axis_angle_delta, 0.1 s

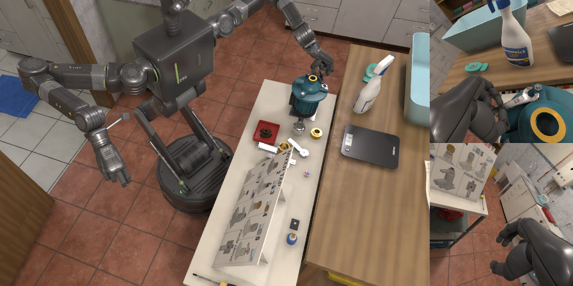R 261 -471 1046, 11 -11 -99, 98 -16 12, 35, tips 15 22 125, 24 72 126, 6 72 125, -10 40 66, -21 39 60. L 409 474 956, 15 -17 -97, -65 -76 3, 2, tips 18 -34 107, 18 -57 109, 7 -45 63, -10 -43 56, -22 -42 51. Base. Camera 876 -569 1976, -44 37 -82, 69 72 -4

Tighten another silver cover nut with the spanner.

right position: 0.0 0.0 0.0; gripper: 3.6; thumb: 0.0 -0.1 0.0; middle: 0.0 -0.1 0.0; ring: 0.0 0.0 0.0; little: 0.0 0.0 0.0
left position: 0.2 -0.1 0.0; rotation: -0.05 -0.05 -1.00 0.3; gripper: 0.0; thumb: 0.1 -0.9 -0.5; index: 0.1 0.6 -0.3; middle: 0.0 0.0 0.0; ring: 0.0 0.0 0.0; little: 0.0 0.0 0.0
base: 0.0 0.0 0.0
